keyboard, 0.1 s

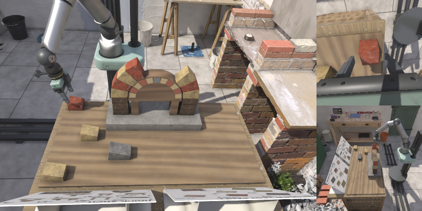R -397 764 818, 21 98 1, -5 0 100, 72. Base. Camera 858, 5 70 71, 100 -7 0

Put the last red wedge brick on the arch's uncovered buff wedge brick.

> d3 f12
